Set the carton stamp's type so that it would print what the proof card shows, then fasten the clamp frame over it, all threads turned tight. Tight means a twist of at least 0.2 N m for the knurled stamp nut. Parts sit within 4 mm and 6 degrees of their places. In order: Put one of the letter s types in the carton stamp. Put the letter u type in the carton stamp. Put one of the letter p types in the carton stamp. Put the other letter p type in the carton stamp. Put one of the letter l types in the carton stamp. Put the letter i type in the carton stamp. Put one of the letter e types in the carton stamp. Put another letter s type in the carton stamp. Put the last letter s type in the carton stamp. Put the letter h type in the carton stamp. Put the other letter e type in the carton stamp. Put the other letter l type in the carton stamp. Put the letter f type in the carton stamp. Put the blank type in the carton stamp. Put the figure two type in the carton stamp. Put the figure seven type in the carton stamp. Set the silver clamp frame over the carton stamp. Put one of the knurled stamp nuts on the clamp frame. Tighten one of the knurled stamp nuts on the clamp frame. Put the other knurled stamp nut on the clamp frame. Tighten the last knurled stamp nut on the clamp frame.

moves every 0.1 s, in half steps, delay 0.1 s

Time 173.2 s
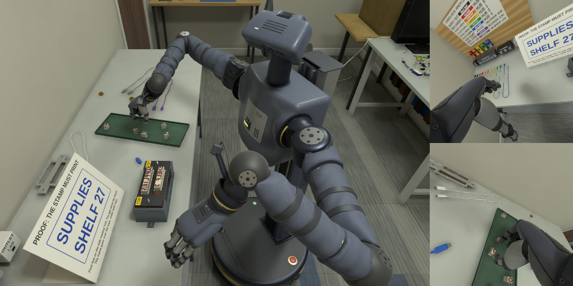C542 R420686497500600500408500540013t515527624i515567625m507543574r490540566l478539559e469628564 L488642333500600500592500539096t515512623i521394624m504394625r488393622l472396602e571638315

R494562519500504502500
R499540506
R500518500500502500500
hold
hold
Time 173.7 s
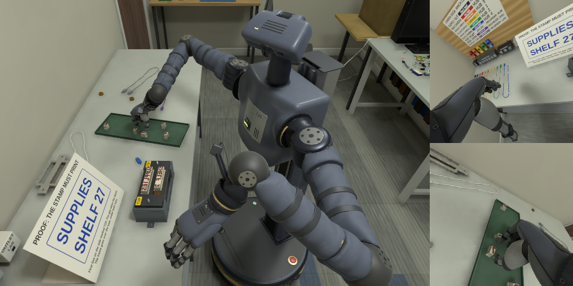C542 R418699504500600500410500543013t515527624i515567625m507543574r490540566l478539559e471632566 L487642333500600500592500539096t515512623i521394624m504394625r488393622l472396602e571638315

hold
hold
R500518498e493498495
R500536498e489498491
R500540500
R500532500
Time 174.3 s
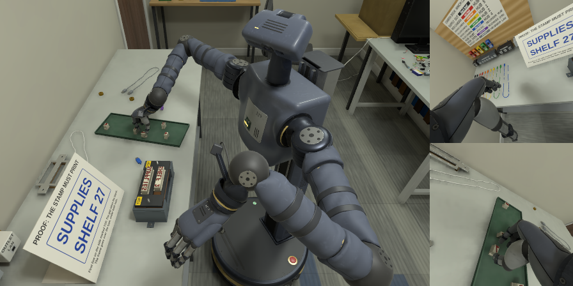C542 R418704503500600500410500544013t515527624i515567625m507543574r490540566l478539559e470632565 L488642333500600500592500539096t515512623i521394624m504394625r488393622l472396602e572637315

R500518500
hold
hold
hold
Rt500505500i500496500
hold
